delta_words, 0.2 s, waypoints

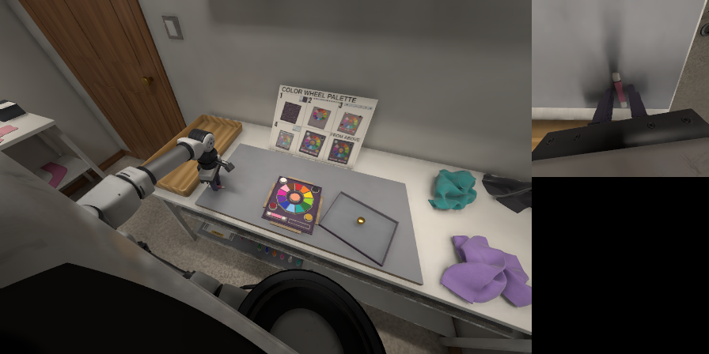R -202 566 454, 0 100 1, -12 1 -99, 26. Base. Camera 1361, 0 75 66, 100 0 0

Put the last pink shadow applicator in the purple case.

R up 1 close 18
